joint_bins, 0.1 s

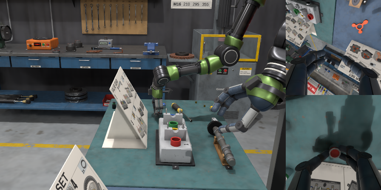R joints -12 15 66 -40 -80 -88, 557 -191 30, 0 0 -100, -29 96 0, 21, tips 0 -17 145, 12 21 146, -12 20 146. L joints 63 12 116 15 -96 -125, 405 577 326, 61 -33 -72, -1 91 -42, 42, tips 0 30 145, 12 -29 147, -12 -29 147. Torso joints 736. Base. Camera 569 1191 585, 4 -95 -32, -100 -5 1

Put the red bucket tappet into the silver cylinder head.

126 126 135 128 124 125 12 128 128 128 128 128 128 128 128 128 128 128 128 128 128 128 85 128 128 128 128 128 128 128 128 128 128 128 128 128
